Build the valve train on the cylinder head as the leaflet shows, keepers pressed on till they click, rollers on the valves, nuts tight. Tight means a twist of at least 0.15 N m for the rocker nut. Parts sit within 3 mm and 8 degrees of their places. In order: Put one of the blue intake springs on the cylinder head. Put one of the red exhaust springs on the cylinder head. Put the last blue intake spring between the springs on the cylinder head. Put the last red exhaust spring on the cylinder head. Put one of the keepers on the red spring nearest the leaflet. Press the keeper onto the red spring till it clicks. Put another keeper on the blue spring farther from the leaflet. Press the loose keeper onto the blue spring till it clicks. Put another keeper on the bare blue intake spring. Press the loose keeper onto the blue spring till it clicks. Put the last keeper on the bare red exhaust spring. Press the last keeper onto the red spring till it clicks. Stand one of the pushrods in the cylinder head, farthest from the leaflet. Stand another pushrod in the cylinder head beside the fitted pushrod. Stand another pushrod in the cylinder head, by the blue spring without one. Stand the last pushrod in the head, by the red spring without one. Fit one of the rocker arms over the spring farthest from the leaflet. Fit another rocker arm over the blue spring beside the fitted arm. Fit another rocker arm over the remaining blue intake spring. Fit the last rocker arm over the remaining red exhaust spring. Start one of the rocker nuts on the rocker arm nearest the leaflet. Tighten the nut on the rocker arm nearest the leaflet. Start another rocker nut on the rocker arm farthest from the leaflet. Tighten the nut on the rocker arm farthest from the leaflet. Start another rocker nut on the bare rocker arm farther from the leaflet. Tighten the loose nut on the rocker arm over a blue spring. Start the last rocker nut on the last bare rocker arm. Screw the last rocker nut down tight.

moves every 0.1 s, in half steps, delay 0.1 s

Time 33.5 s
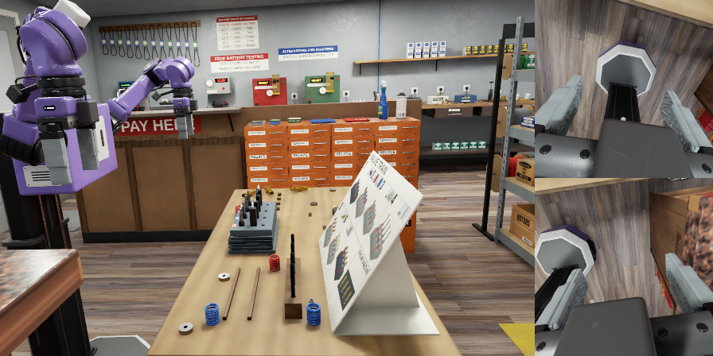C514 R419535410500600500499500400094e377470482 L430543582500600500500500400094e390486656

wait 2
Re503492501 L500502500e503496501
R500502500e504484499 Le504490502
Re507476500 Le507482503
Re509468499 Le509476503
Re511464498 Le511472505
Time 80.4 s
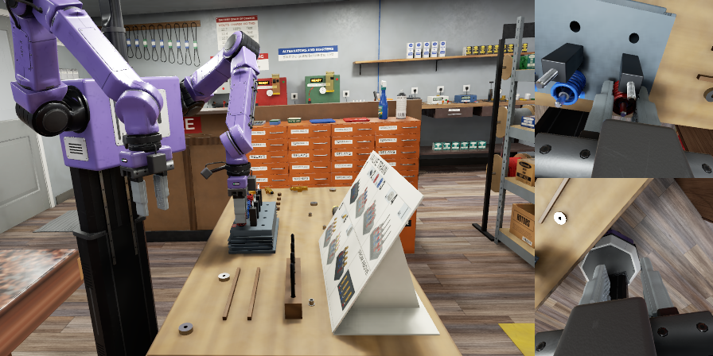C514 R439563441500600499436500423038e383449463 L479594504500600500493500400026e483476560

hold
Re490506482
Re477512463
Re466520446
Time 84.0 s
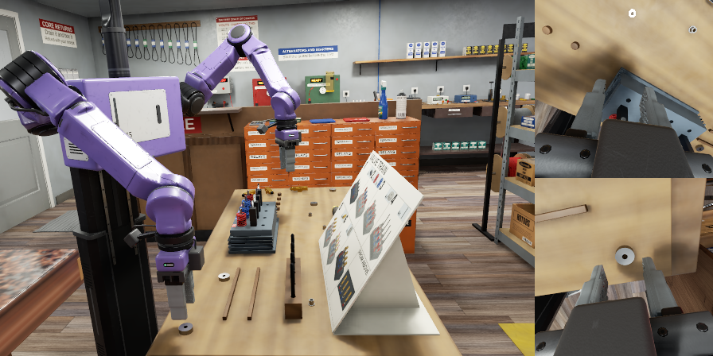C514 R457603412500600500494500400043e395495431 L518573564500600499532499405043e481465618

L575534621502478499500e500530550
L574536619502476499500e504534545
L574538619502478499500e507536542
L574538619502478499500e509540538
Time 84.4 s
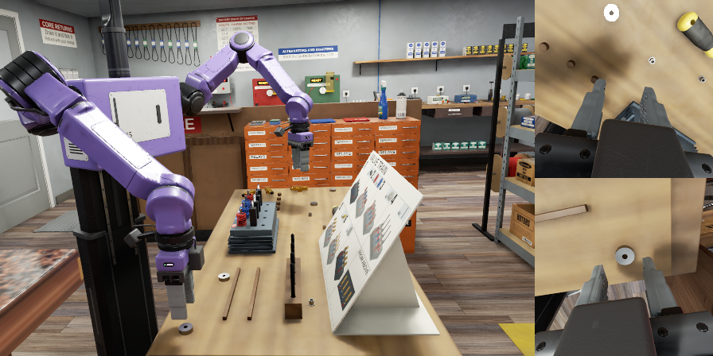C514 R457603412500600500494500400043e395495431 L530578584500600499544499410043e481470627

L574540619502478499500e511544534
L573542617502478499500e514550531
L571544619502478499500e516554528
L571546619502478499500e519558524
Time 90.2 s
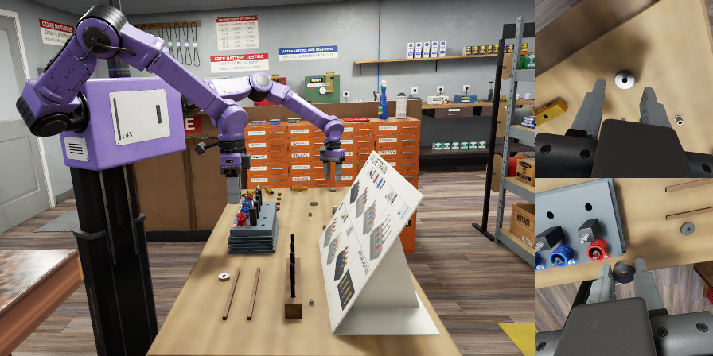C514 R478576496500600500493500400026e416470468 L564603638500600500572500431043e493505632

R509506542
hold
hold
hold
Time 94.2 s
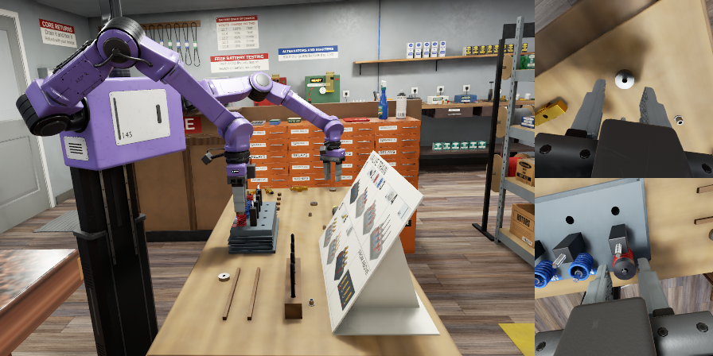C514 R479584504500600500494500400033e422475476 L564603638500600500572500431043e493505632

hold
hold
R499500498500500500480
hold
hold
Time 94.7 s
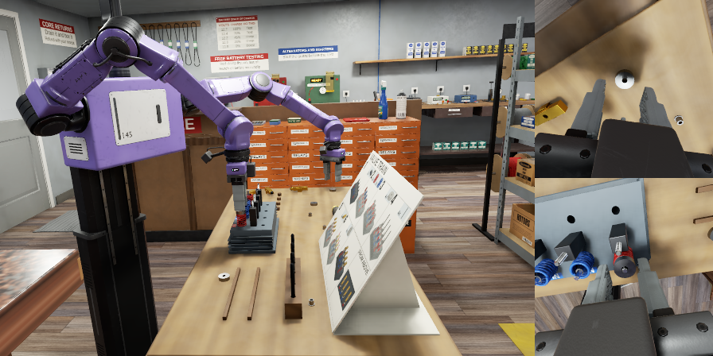C514 R479584504500600500494500400019e422474476 L564603638500600500572500431043e493505632

hold
R500504500
R500512500
R500518500e507514495
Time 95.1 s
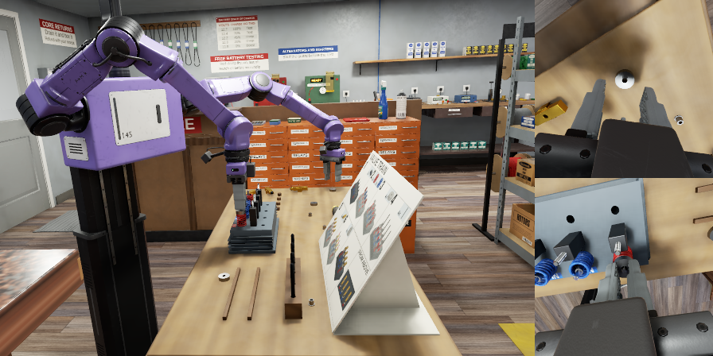C514 R479584504500600500494500400013e422475476 L564603638500600500572500431043e493505632

R500520500
R500518500
R500522500
hold
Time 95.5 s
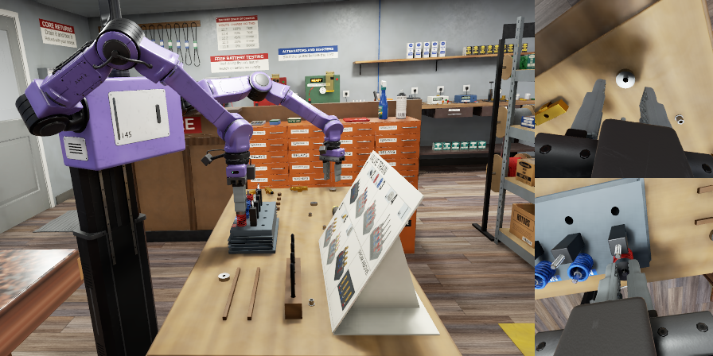C514 R479586504500600500494500400013e423476475 L564603638500600500572500431043e493505632

R500522500
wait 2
R500506500 L504510495
R494486499 L504518495
R477460491 L504528495
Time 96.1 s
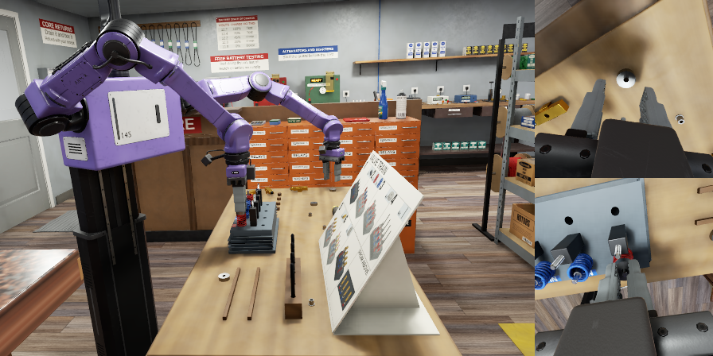C514 R479586504500600500494500400013e422476475 L564604638500600500572500431043e493505632

R454432483 L501532497
R422422471 L496534498
R399426462e414422459 L496534498
R385438455e404426454 L499532498
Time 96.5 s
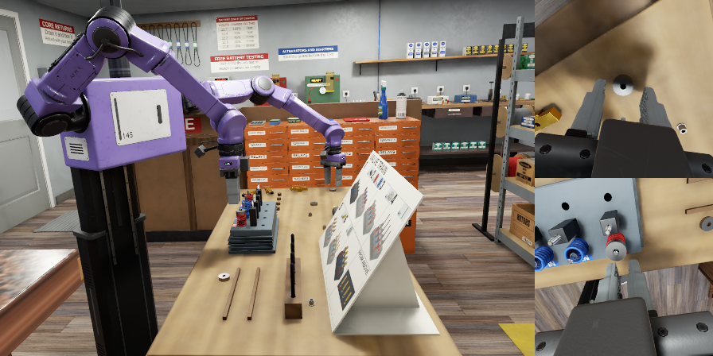C514 R474578501500600500494500400013e416468473 L564609637500600500572500431043e494508630

R381448453e396434454 L502528499
R378454452e391442458 L500518500
R380460456
R398468463
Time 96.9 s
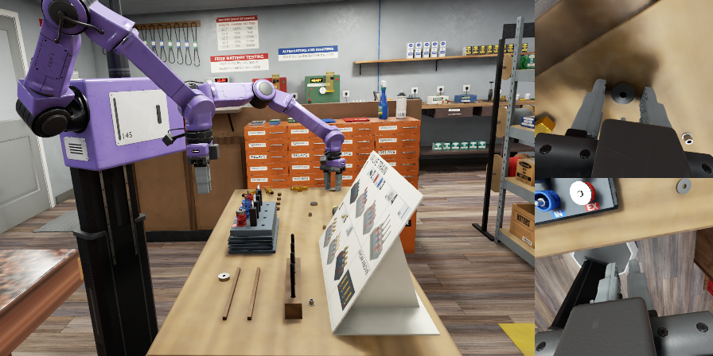C514 R455568494501600500493500400013e399456466 L564614637500600500572500431043e495512628

R422476471
R454486483
L503502501
hold
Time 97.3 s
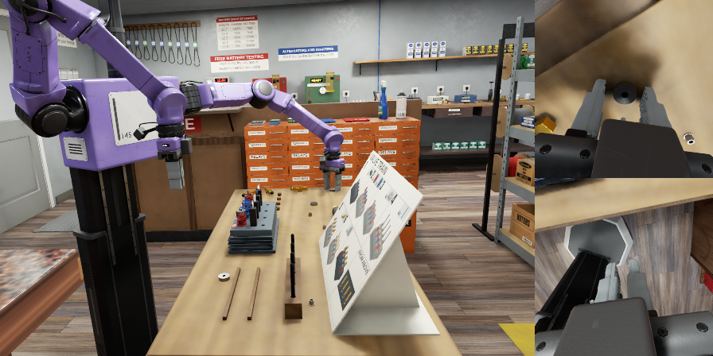C514 R440563488501600500493500400013e384451461 L564614637500600500572500431043e495512629

L503502501500500500460
L500500500500500500460
L499498498500500500460
hold
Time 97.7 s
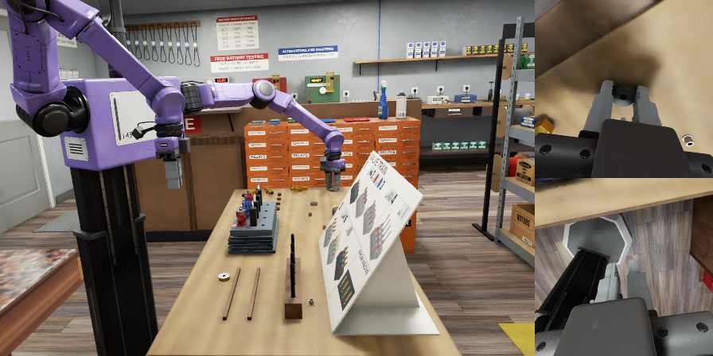C514 R440563488500600500494500400013e384451461 L564614637500600500572500431025e495512628

hold
hold
hold
hold
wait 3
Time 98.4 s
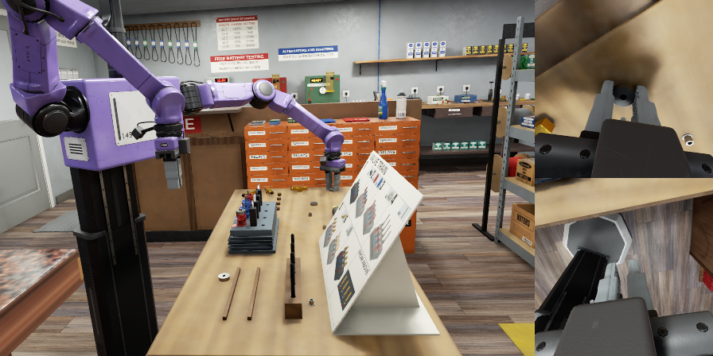C514 R440563488500600500494500400013e385451461 L564614637500600500572500431025e495512628

hold
L495486496
L488470486500504500500
L471452464500508500500e478432527
L451440439500516500500
L434436417500520500500
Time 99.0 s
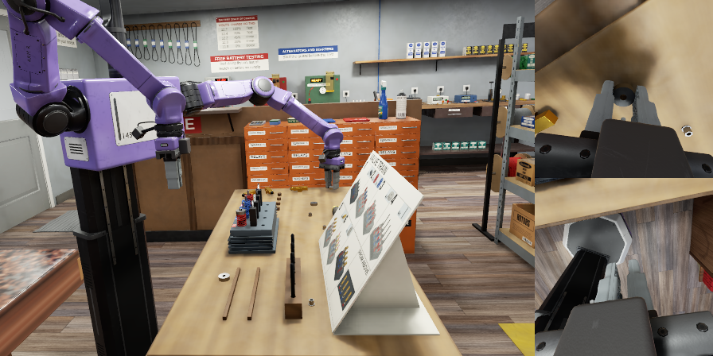C514 R440563488500600500494500400013e385451461 L562609634501600500570499429025e492503633

L423438405501522502500
R499500498 L418442401499522503500
L418444401499524503500e471416496
L416446402499524503500
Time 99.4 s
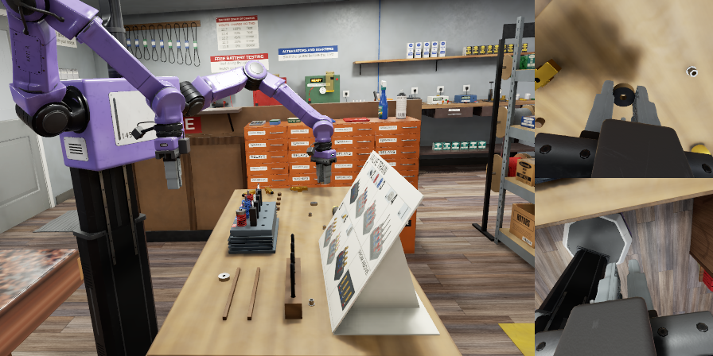C514 R439563488500600500494500400013e385451461 L550599619501600500561499421025e486489636

L415446400501524502500
L415448400501524502500
L416450398501524502500
L416454398499526503500e481442469
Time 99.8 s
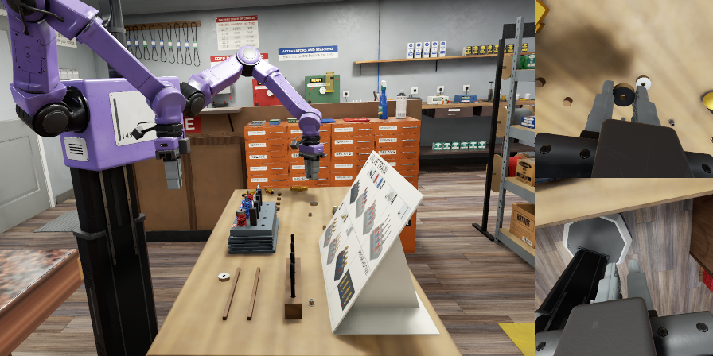C514 R440563488500600500494500400013e385451461 L538591604501600500551500414025e483479633

L416454398499526503500
L417456397498526501500
L417456397500524500500
L415460396500524500500e490460461
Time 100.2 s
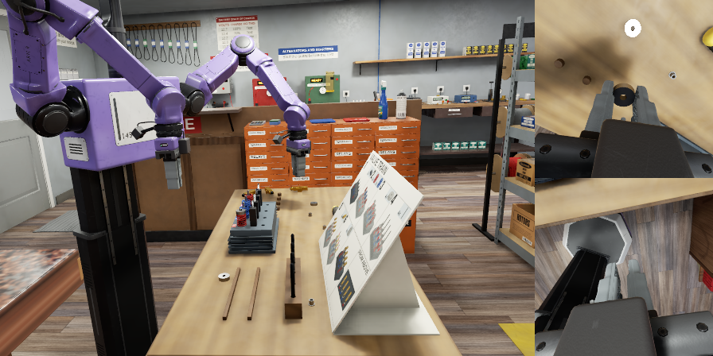C514 R440563488500600500494500400013e385451461 L523582585501600500536500407025e479468627

L415460396501526502500e494464456
L414464394499526503500e496468452
L415466393499526503500e500472450
L414470394498526501500e502476446
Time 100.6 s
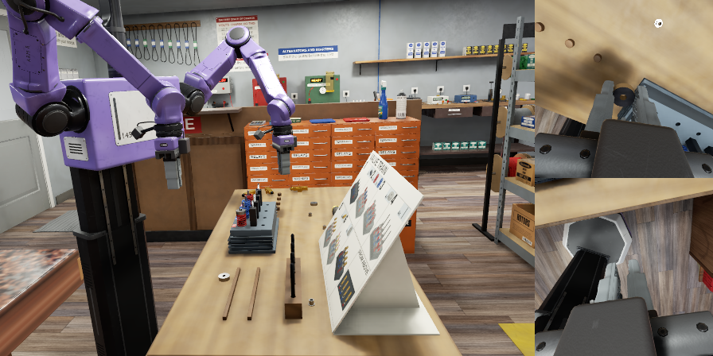C514 R439563488500600500494500400013e385451461 L509576568501600500523500403025e478462619

L412472393498526501500e504480439
L411478391498526501500e506484431
L411484391498526501500e509488421
L414498394499526503500e512494412
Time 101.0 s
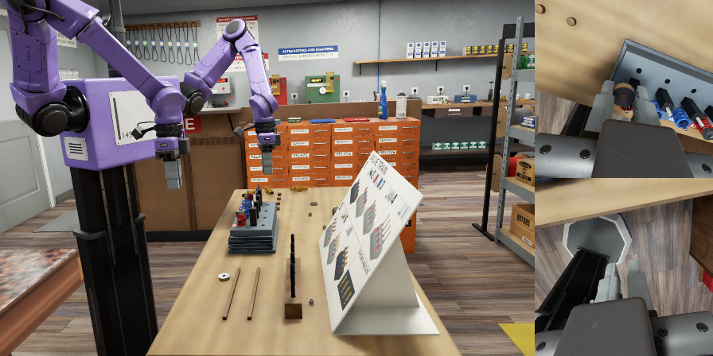C514 R439563488500600500494500400013e385451461 L495572551501600500508500400025e479459608

L420512400499524503500
L438528423499518503500
L459534450498512501500
L479528476
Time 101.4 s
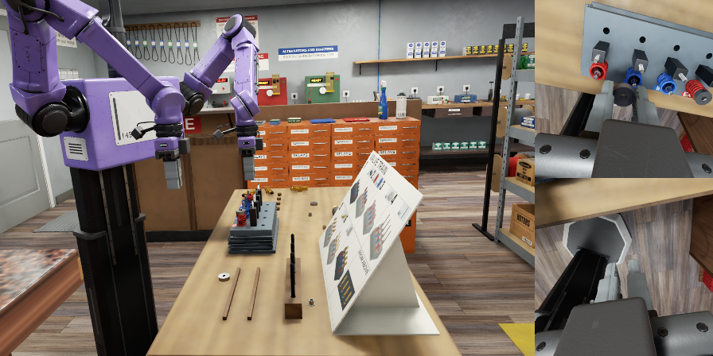C514 R439563488500600500494500400013e385451461 L483573535501600501496501400025e481459593

hold
hold
hold
hold
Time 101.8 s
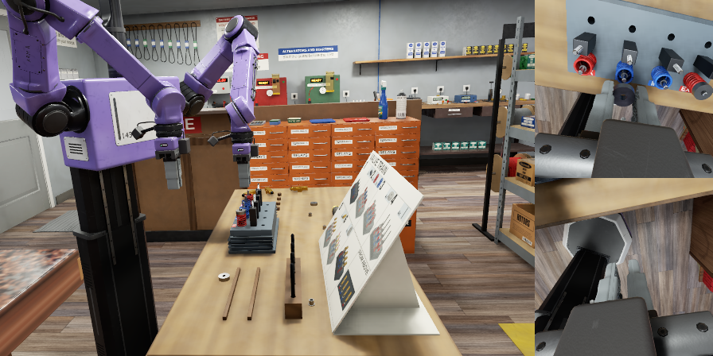C514 R440563488500600500494500400013e385451461 L481576534500600500494500400025e482460591

hold
L502506499
L502512499
L503518501
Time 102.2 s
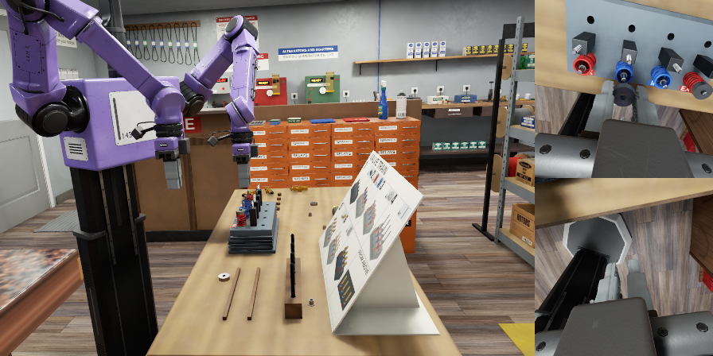C514 R439563488500600500494500400013e385451461 L481577533500600500494500400025e482461591

L502520499
L502524499
L500530500
L498534501
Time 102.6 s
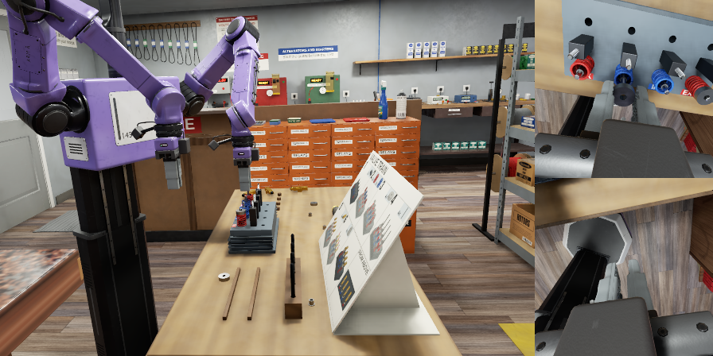C514 R439563488500600500494500400013e385451461 L481580533500600500494500400025e483462588

L498534501e506512474
L500530500e506510477
L500524500e504508481
Le502506489
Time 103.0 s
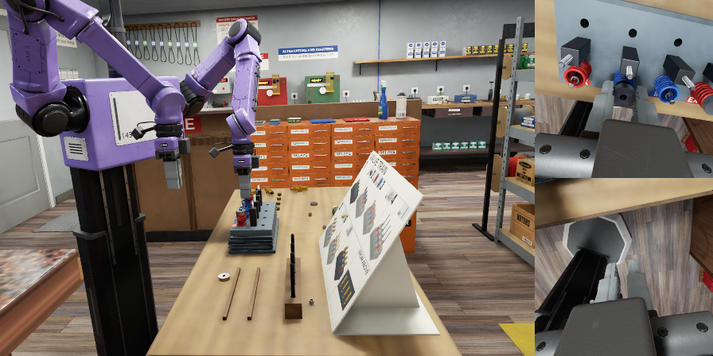C514 R440563488500600500494500400013e385450461 L481586533500600500494500400025e484464584

hold
L500502500
hold
hold
L500500500500500500510
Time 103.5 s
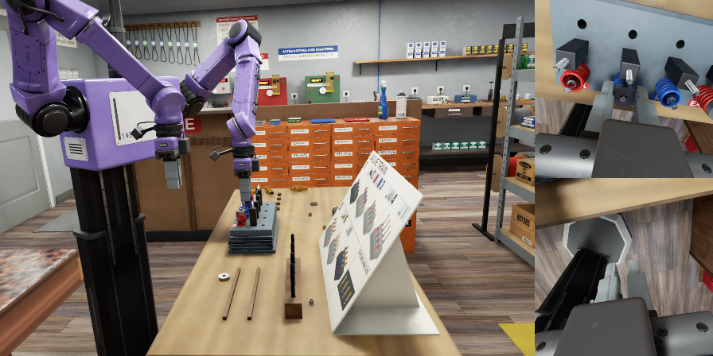C514 R439563488500600500494500400013e385451461 L481587533500600500494500400025e485465583

L500500500500500500508
hold
hold
L500498500
L498488501
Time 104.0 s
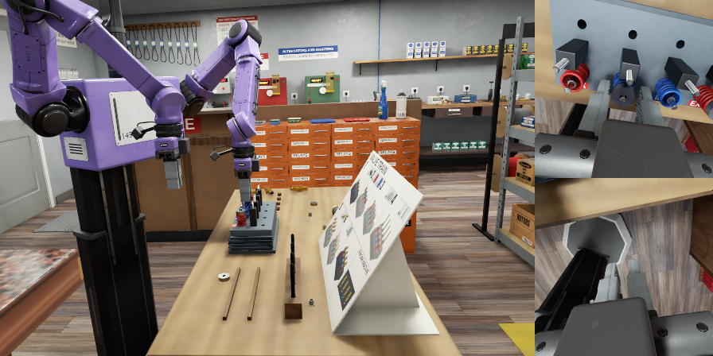C514 R439563488500600500494500400013e385451461 L481587533500600500494500400033e485465583

L498478501
L498478501
hold
hold
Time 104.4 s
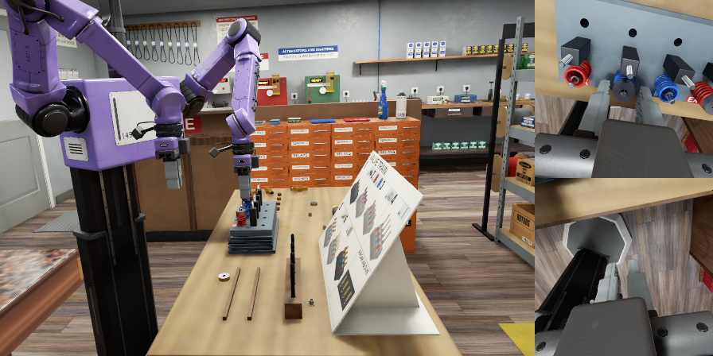C514 R439563488500600500494500400013e385451461 L481584534500600500494500400033e484463586

hold
L500500500500500500480
hold
hold
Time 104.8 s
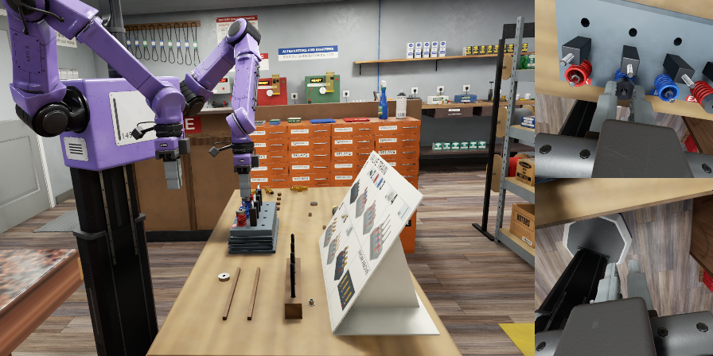C514 R440563488500600500494500400013e385451461 L481584534500600500494500400013e484463586

hold
L500502500
L499508498
L500516500
L500518500
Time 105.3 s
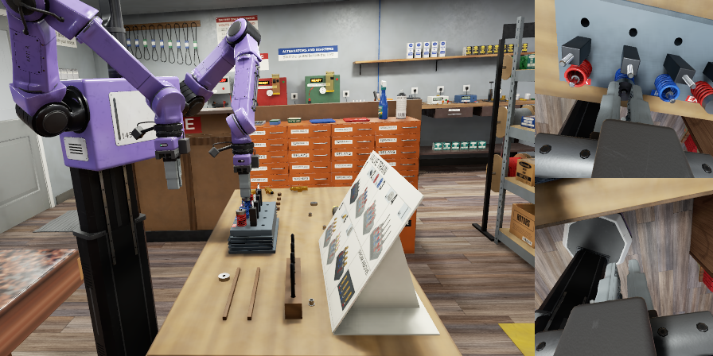C514 R439563488500600500494500400013e385451461 L481585533500600500494500400013e484464585

L500518500
L500520500
L500522500
hold
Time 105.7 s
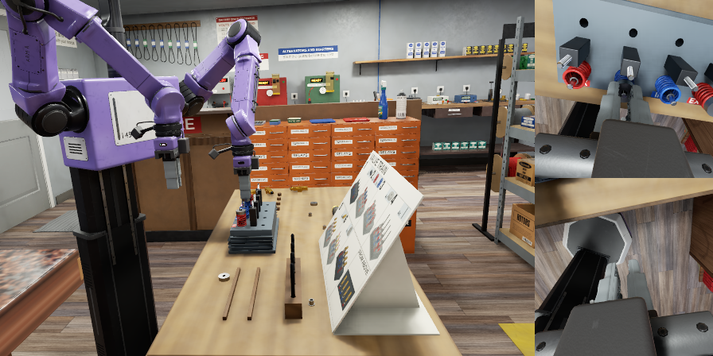C514 R439563488500600500494500400013e385450461 L481586534501600500494500400013e484464584

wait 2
L500510500
L500494500e496494505
L500462500e486480526
L500432500e478470546
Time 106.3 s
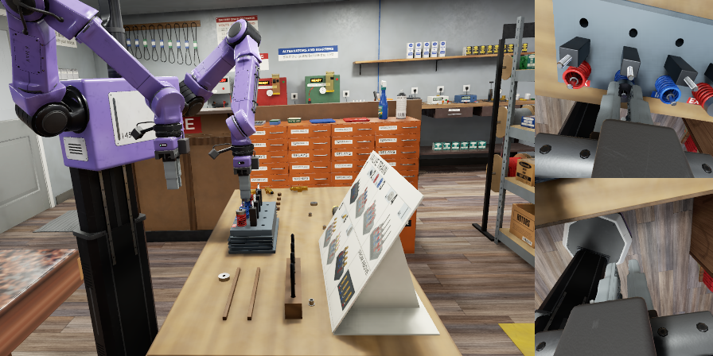C514 R439563488500600500494500400013e385451461 L481586534500600500494500400013e484464585

L498422501e478468553
L497438502e483478543
L498464501e490488524
Le495494511
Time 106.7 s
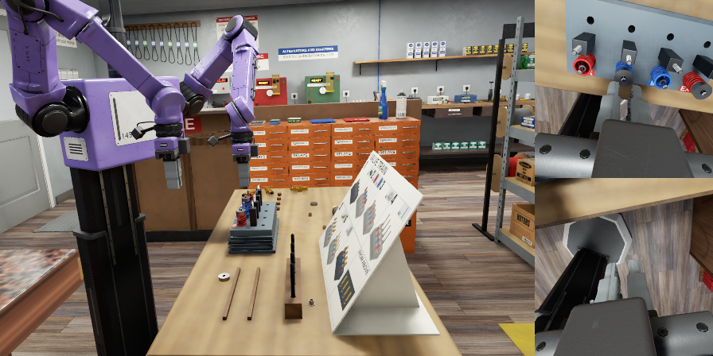C514 R439563488500600500494500400013e385451461 L481575534501600500494500400013e481460592

hold
hold
hold
hold
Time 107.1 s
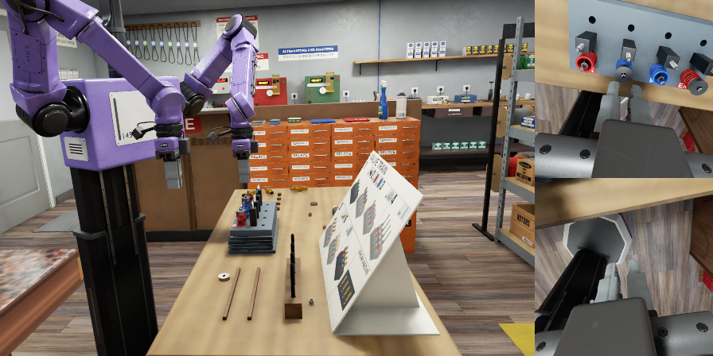C514 R440563488500600500494500400013e385451461 L481573533500600500494500400013e480459593

B500500504
B500500515
B500500531
B500500547
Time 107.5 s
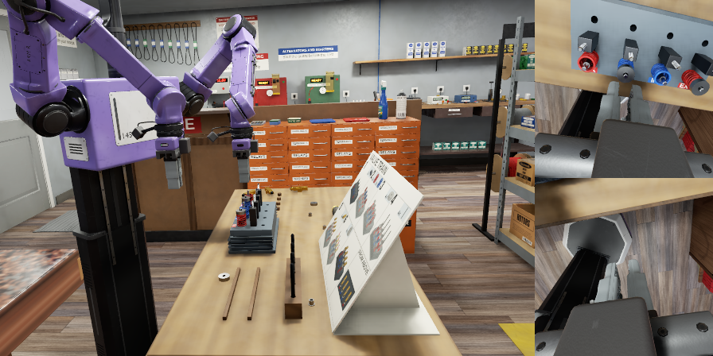C514 R441563489500600500496500400013e388451461 L481573536500600500496500400013e479459597

L501500504 B500500560
R502500506 L502500506 B500500569
B500500574
B500500574
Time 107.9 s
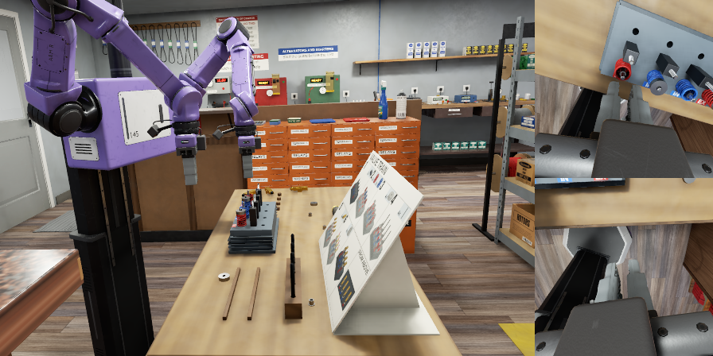C514 R450563499500600500511500401013e400451463 L483573551500600500511500401013e472459610

B500500571
B500500562
R499500498 B500500551
B500500536
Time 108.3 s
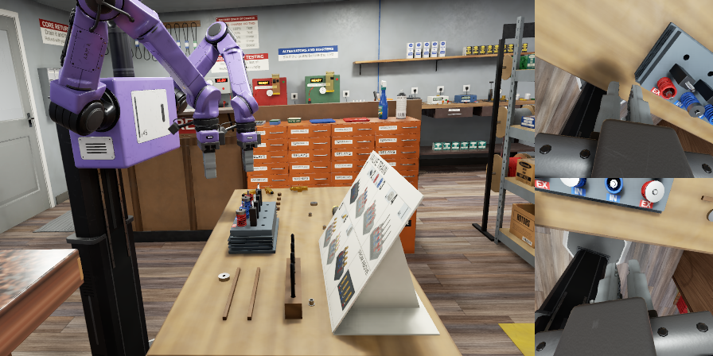C514 R460563516500600500532500405013e421451470 L481573574500600500532500405013e457459630

L499500496 B500500519
R499500496
hold
hold
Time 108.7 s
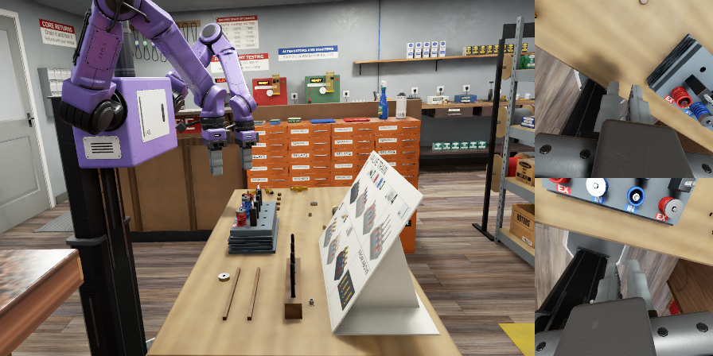C514 R462563520500600500537500407013e424451472 L480573579500600500537500407013e454459632

hold
hold
R500500500 L501498502
R503508486500504500500 L511494502500502500500
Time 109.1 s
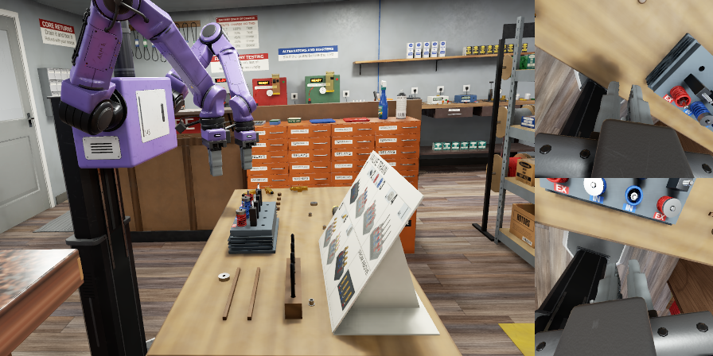C514 R462563519500600500537500407013e424451472 L480573578500600500537500407013e454459632

R505518468500506500530 L526490506500504500530
R509534438500512500500 L556498515500508500500
R511546417500518500500 L585514525500510500500
R515556398500522500500 L606530532500512500500
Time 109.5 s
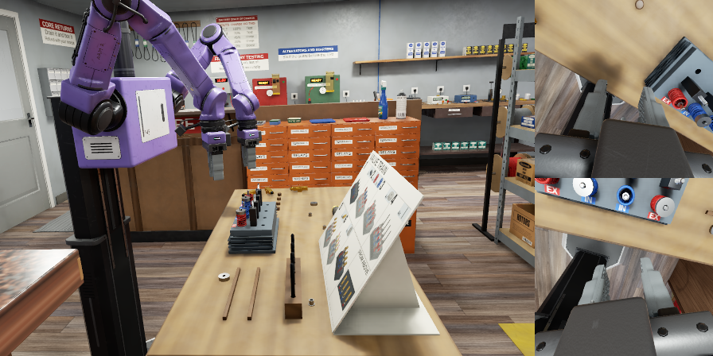C514 R463566515500600500534500406043e424451470 L484572579500600500535500406043e455460633

R518562391500524500500e510522462 L617542534500514500500e549552498
R517564387499524498500e515526461 L617550534500514500500e550558492
R516566388499524498500e517530462 L615554533500516500500e553562488
R514568389499524498500e521534464 L613556532502516499500
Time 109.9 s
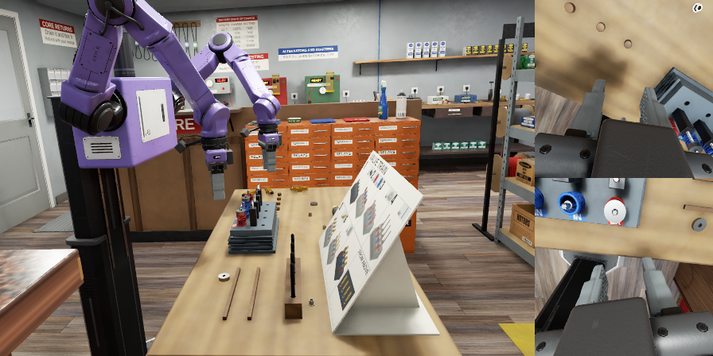C514 R466577495500600501520501402043e426456462 L505579585499600500527500404043e464471634

R515568391497524499500e523538463 L613560532501516497500
R515570391498524501500e525544461 L612564533501514497500
R516572392498524501500e526548460 L609568532499514498500
R517576397499522498500e526552460 L605570530499512498500
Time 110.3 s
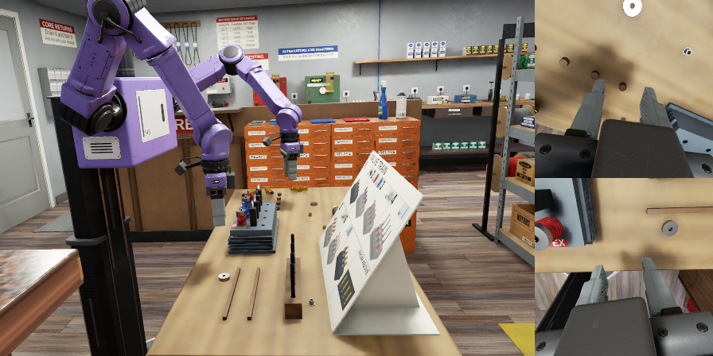C514 R468588477500600501506501400043e430463455 L523589590499600500518500402043e473484631

R514576406499520498500 L595572525501512497500
R509566428499516498500 L571564519501510497500
R505550453 L545550513
R503530479 L522530507
